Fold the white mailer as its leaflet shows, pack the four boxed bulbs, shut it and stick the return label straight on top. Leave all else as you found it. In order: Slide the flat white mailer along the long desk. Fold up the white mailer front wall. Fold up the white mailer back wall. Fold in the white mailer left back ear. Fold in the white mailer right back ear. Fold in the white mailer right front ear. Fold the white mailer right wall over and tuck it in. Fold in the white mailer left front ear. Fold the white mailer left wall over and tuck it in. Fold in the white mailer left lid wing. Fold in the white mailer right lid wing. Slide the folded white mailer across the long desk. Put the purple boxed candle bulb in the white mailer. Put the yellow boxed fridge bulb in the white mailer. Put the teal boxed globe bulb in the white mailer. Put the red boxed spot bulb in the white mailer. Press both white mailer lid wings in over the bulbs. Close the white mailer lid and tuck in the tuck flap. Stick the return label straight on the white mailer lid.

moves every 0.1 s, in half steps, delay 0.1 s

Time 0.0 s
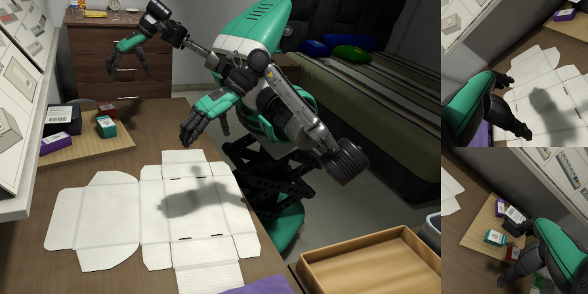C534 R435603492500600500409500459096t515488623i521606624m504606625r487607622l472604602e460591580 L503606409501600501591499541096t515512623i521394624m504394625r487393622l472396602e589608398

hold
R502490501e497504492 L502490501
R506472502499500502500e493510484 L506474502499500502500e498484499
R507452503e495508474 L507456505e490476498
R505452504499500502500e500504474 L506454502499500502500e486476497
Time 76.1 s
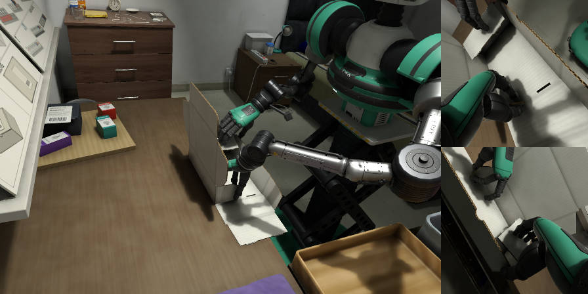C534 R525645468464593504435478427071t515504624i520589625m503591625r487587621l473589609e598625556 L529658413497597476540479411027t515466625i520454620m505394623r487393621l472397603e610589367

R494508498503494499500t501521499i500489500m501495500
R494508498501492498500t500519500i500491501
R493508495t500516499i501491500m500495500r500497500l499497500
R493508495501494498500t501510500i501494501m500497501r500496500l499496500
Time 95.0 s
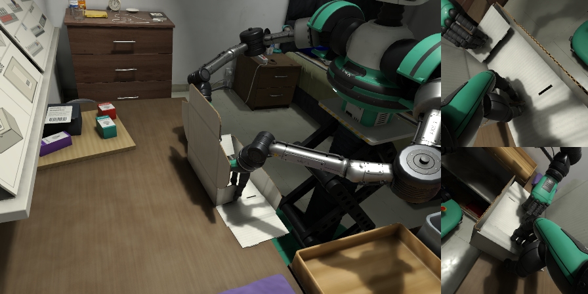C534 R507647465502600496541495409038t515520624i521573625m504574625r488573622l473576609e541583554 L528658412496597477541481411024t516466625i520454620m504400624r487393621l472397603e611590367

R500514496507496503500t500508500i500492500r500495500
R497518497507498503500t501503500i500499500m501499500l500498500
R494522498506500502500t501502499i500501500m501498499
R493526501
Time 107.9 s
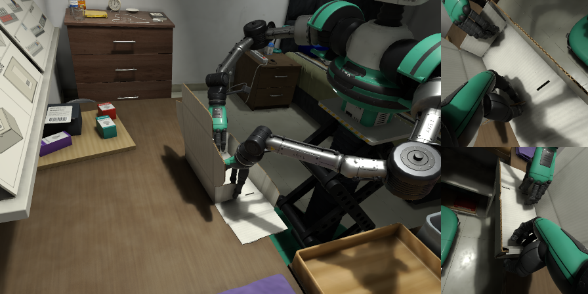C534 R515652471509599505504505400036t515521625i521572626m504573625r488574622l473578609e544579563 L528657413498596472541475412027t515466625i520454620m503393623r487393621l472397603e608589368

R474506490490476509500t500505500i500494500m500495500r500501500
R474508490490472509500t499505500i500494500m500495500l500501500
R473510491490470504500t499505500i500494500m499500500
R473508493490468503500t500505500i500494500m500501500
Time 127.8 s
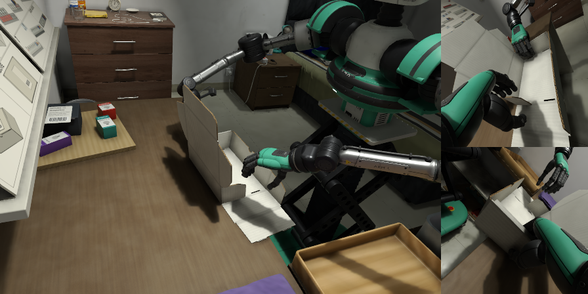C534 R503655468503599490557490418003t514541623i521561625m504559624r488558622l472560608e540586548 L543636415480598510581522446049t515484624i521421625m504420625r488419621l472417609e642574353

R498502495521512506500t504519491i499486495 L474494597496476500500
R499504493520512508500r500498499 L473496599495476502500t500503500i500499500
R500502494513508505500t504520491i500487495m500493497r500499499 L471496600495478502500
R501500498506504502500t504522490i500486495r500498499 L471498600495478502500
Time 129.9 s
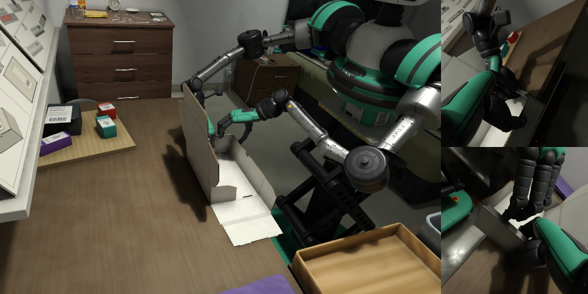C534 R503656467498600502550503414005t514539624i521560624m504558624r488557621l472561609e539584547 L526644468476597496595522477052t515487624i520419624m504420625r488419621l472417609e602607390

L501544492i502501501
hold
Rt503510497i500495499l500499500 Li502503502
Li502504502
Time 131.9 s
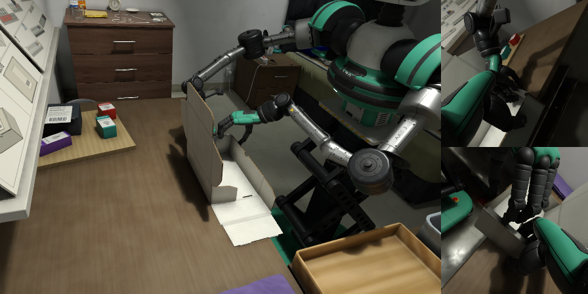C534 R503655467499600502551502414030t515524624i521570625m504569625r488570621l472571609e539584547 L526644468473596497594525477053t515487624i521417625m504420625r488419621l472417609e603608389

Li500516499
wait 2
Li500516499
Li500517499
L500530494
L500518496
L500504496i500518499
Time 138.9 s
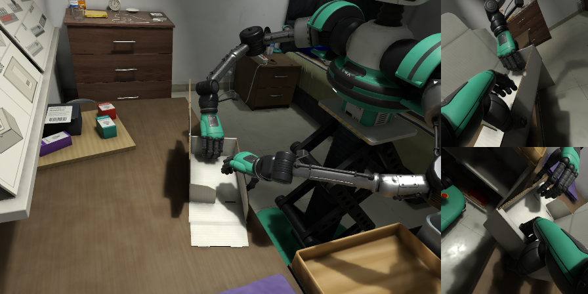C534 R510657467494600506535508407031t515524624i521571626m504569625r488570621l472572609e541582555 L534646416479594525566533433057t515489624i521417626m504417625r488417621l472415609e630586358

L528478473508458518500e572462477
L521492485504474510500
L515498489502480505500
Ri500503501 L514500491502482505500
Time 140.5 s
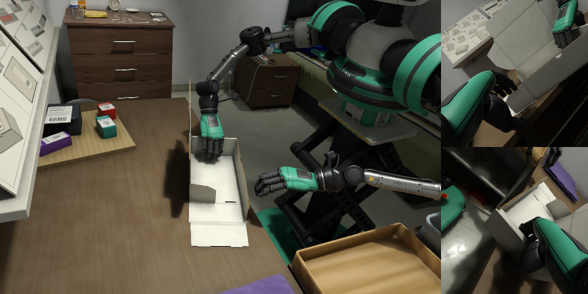C534 R510658467494600506535508406031t515524624i521571626m504569625r488570621l472572609e541583555 L553647402449586500586551497057t515489624i521417626m504417625r488417621l472415609e679604380

L501502498
hold
Ri500501501
L488490497499508491500e475480460
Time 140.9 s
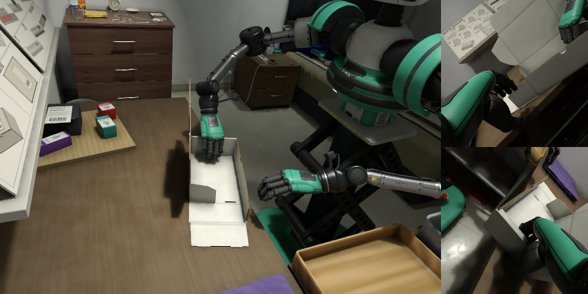C534 R510658467494600506535508407031t515524624i521570625m504569625r488570621l472572609e541583555 L553647401449586500586551498057t515489624i521417626m504417625r488417621l472415609e679605381

L470478490500522478500e432438402
L460472482502530468500e405408382
L459472473501528466500e409416410
Ri500501500 L461474474499526465500e421454449
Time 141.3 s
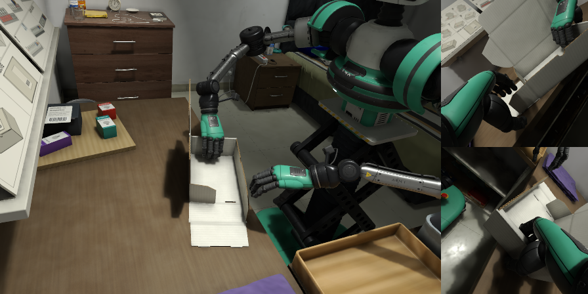C534 R510658467494600506535508407031t515524624i521570626m504569625r488570621l472572609e541582555 L546642398467594507593534483057t515489624i521417626m504417625r488417621l472415609e662590361

L456486480498522462500e418508484
L441512491494516457500
L441544502491510453500
Ri501501501 L462572513488506459500
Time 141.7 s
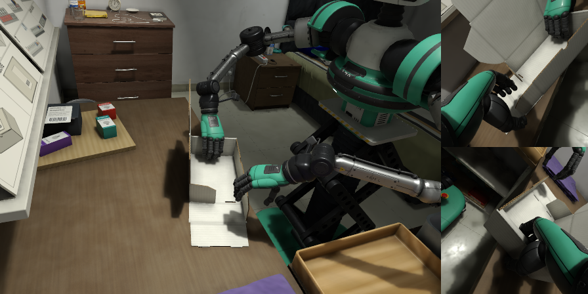C534 R510658467494600506535508407031t515524624i521570625m504569625r488570621l472572609e541583555 L536648396503600504595499470057t515489624i521417626m504417625r488417621l472415609e640598363

L486580514489502468500
L497564507493500480500
L506540507496496490500
L523518512499488497500
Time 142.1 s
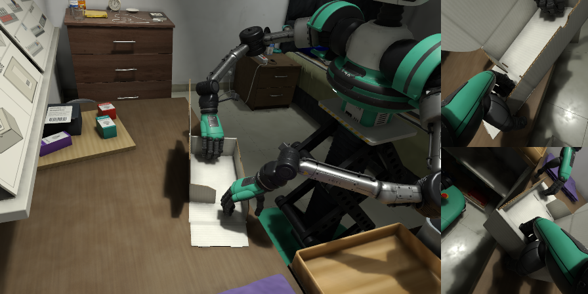C534 R510658467494600506535508407031t515524624i521570626m504569625r488570621l472572609e541583555 L536659397516599500594485470057t515489624i521417626m504417625r488417621l472415609e631603368

L540508518500482500500
L548508521498480499500m500500501
Ri500501500 L548508521499480497500
Ri501500500 L546508525501480498500i500502500
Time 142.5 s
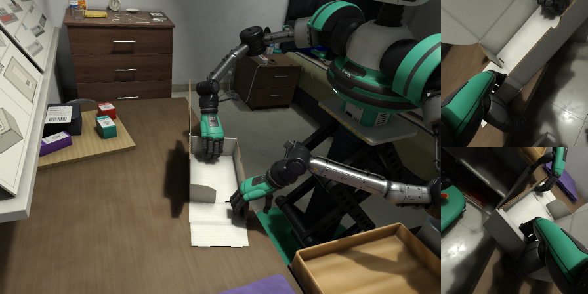C534 R510658467494600506535508407031t515524624i521570626m504569625r488570621l472572609e541583555 L544659402515599501598486484058t515489624i521416626m504416625r488417621l472415609e639603366

Ri500501500 L545508527501478496500
Ri500501500 L545508529500478496500i500503500
L538508524500484496500m501501501
L521508513501492496500m501502501
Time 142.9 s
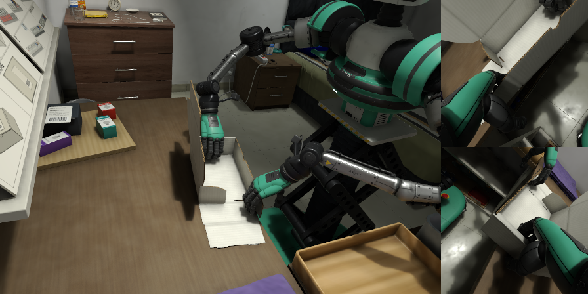C534 R510658468494600506535508407030t515524624i522569625m504569625r488570621l472572609e541583555 L553659407514599503599486498058t515489624i521416626m504416625r488417621l472415609e645603367

hold
Ri499502501
L506508502
L499498504501508498500i501502499
Ri499502502 L483478510501522498500
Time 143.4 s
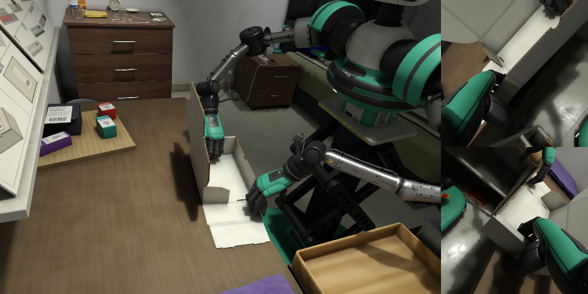C534 R510658468494600506535508407030t515524624i521569625m504569625r488570621l472572609e541583555 L553659407514599503599486499057t515489624i521417626m504417625r488417621l472415609e646603366

Ri499503502 L472460521502528501500
L475456535m500499500
L491466539i499499501
Ri500505501 L507482531500494500500i499498501
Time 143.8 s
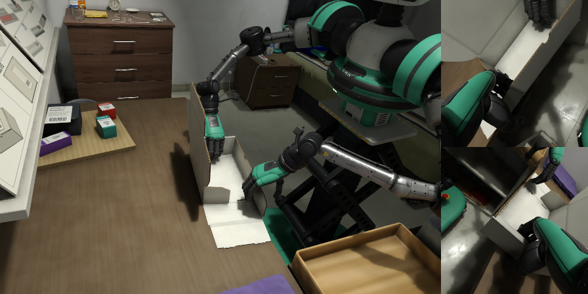C534 R510658468494600506535508407030t515524624i521568626m504569625r488570621l472572609e541583555 L549651413514599502598486485056t515489624i522419625m504418626r488417621l472415609e639604367

Ri500505500 L520496521500488500500
L523500518500486500500
L525500519500488500500
L524502520500488500500
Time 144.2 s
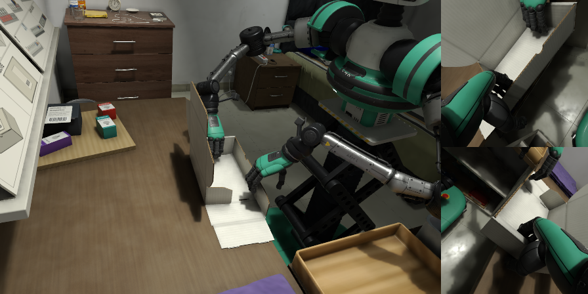C534 R510658468494600506535508407030t515524624i521569625m504569625r488570621l472572609e541583555 L553650417514599503599486493058t515489624i521416626m504417626r488417621l472415609e642605368

L515506506501490498500i501502500
Ri499504501 L499514476
Ri499504501 L489522452
L487524447500502500500
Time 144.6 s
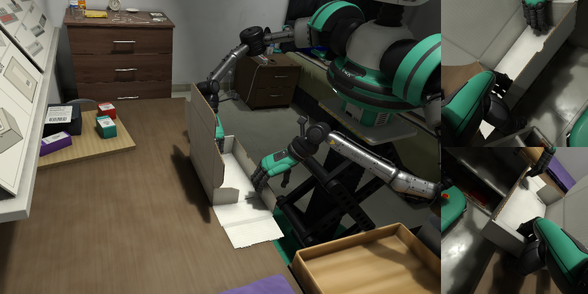C534 R510658468494600506535508407031t515524624i521570625m504569625r488570621l472572609e541583555 L555652414514599504599486499057t515489624i522417626m504417626r488417621l472415609e644604367

L489526457
L494526467499502497500
L496522479
L497512492501500498500
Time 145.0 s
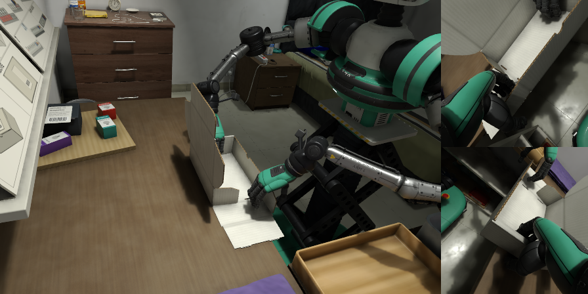C534 R510658468494600506535508407031t515524624i521570625m504569625r488570621l472572609e541583555 L554657407515599503599485497057t515489624i522418626m504417626r488417621l472415609e646602366

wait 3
L498500499
hold
L496500499
hold
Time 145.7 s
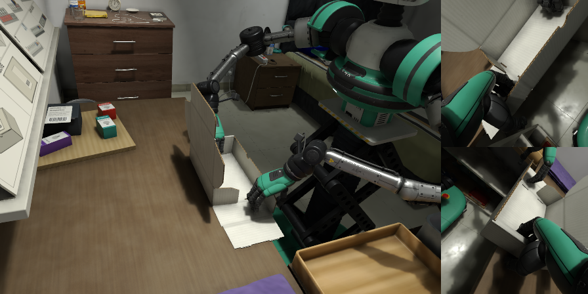C534 R510658468494600506535508407031t515524624i521570625m504569625r488570621l472572609e541583555 L554658407516599504599484497057t515489624i522418626m504417626r488417621l472415609e646603366

Ri500505502
hold
hold
R497514503i499505501 L495506496499500497500t500495500i499505500m500506500r500505500l500505500
R499518504 L492512493500502496500t500489500i499510500m500511500r500511500l500511500
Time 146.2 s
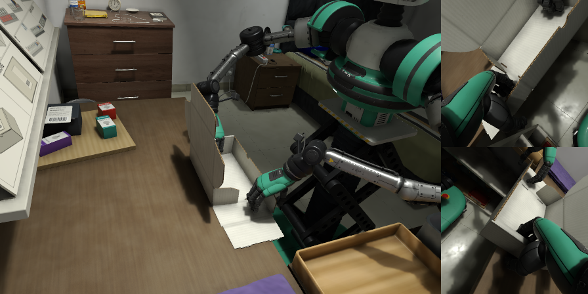C534 R510657468494600506535508407030t515524624i521569626m504569625r488570621l472572609e541583555 L553658407516599503599484497055t515489624i521419626m504418626r488418621l472416609e645603366

L490510494500502496500t500488500i500512500m500513499r500512500l500512500
Ri499506501 L491506496500502494500t500490500i500506500m499506500r500505500l500505500e486498499
L492504499500500494500t500497500i500505500m499505500r500505500l500504500
L492504499500500494500t500497500m500502500
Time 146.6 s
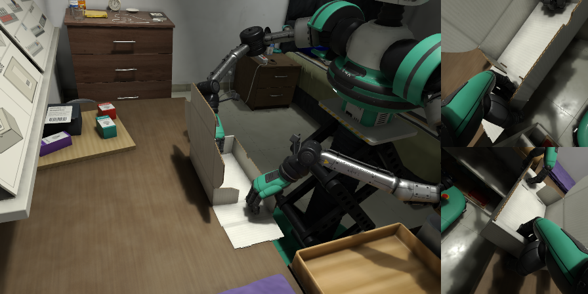C534 R510658468494600506535508407030t515524624i521569626m504569625r488570621l472572609e541583555 L552659406519598503598481496032t515477624i521429626m504430625r488428622l472426609e642603367

Ri500507501 L492504499500500494500t501494498i500505499m500503499
L492504499t502483496i500510498m500505499
L492504499500500496500t502481494i500511497m500506498r500507500l500507500
Ri500507501 L492502499500500496500t501491498i500505499m500503500
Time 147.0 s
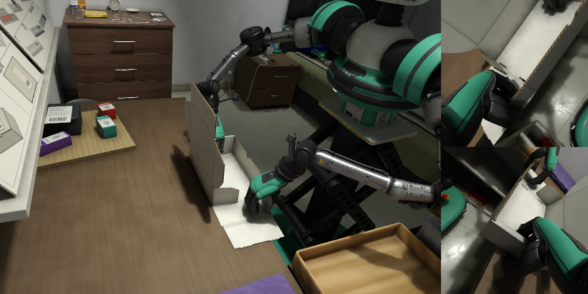C534 R510658467494600506535508407030t515524624i521569625m504569625r488570621l472572609e541583555 L550659406523597503597477496009t516462621i521441623m504436624r488434622l472432609e640604367

Lt499511503i500492502m500496501r500498500l501499500
Ri500508501 L496500500t499517504r500495500
Lt499516503m500495501
Lt499506501i500495501m500496501l500498500
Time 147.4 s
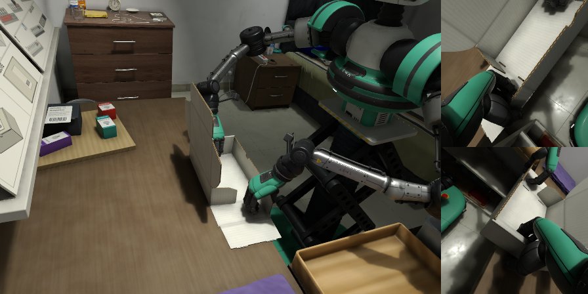C534 R510658468494600506535508407030t515524624i521570625m504569625r488570621l472572609e541583555 L550659406524597503597476496028t515477624i521435625m504433625r488431622l473430609e639604368

Lt500499500i500495501
R498502499500500500500 L498502499
Ri500508501 Lt500497500i500495501
L498502499t500498500i500495501
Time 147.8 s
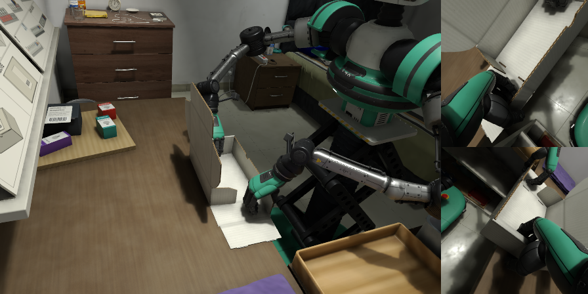C534 R510658468494600506535507407032t515524624i521573626m504569625r488570621l472572609e541583555 L550659406524597503597476496028t515476625i521433625m504432625r488431622l473429609e639604368

Ri500504500 Li501494501m500497502
Ri500503501
R498504499i500502501
R496510499504500501500i500501501 L500506500i500496500
R496516500505500504500i500501500
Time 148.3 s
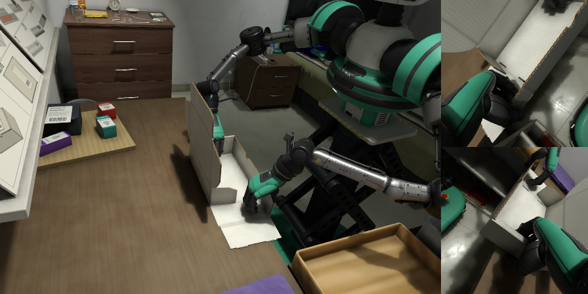C534 R510657467493600506535508407032t515524624i521572626m504569625r488570621l472572609e541583554 L550659406523597503597477496029t515475625i521430625m504431626r488431622l473429609e639604367

Ri500501500
L500508500503500499500
Ri500501501 Li500499501
Ri499501501 Lm500498501
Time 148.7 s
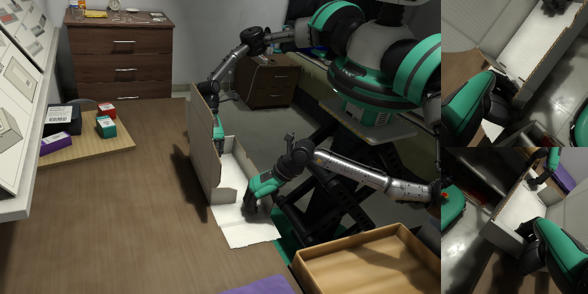C534 R510658467493600506535508407031t515524624i522571625m504569625r488570621l472572609e541583554 L550659406523597504597477496029t515475625i521430625m504432626r488431622l473429609e639604367

L502506501500502500500t500503500i500496501m500494501r500496500l500497500
Ri499501501 L504502500498510510500t500509500i500489500m500487500r500491500l500491500
Ri499501501 L504498501498520521500t500514500i500482499m501483499r500487500l500489500
Ri499501501 L500496504497528523500i500482499m501481499r500489500
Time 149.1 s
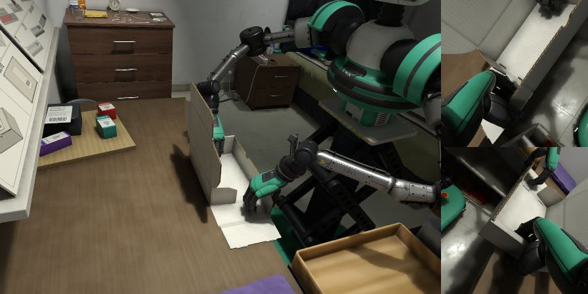C534 R510657467493600506535508407031t515524624i521571626m504569625r488570621l472572609e541583554 L550658406515599502598485488048t515483625i521420626m504420626r488423622l473421609e643602366

L497496507499530519500i500494499m500492499r500494500l500494500
Ri499501500 L496498509500534515500i500503500m499501500
L497500512500536511500m499505501
Ri499500500 L498500510500536506500i500504501m500505501
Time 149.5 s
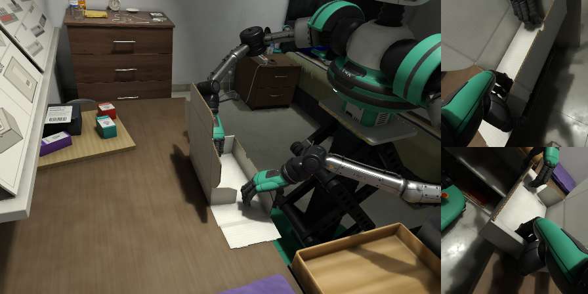C534 R510658467493600506535508407031t515524624i521571625m504569625r488570621l472572609e541583554 L549658408503600499593497464059t515489625i521415625m504415625r488417622l473415609e645599364

R493516506 L496498509502536505500i500502500m500502500
L497498512503536503500
L500500511503538503500
L500500511503538503500
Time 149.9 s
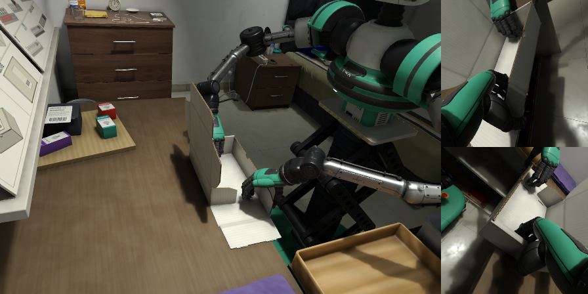C534 R510658467493600506535508407031t515524624i521571625m504569625r488570621l472572609e541583554 L549657410499600500578501437057t515490625i521417625m504417625r488417622l473415609e643597362

Ri499499500 L501500507504538501500
L501502503502546501500
L497502497502556501500
L488500497501560498500
